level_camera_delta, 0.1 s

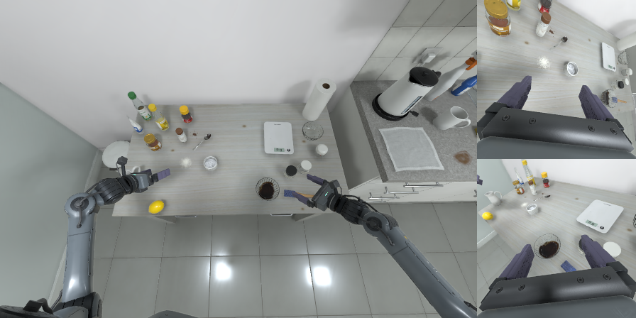R 272 769 220, -62 52 59, 69 1 72, 94. L -347 760 276, 36 73 58, 92 -36 -13, 94. Base. Camera 990, 0 91 41, 100 0 0

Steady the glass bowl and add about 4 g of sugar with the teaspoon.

R499500500500500500500 L499500500 B484557443
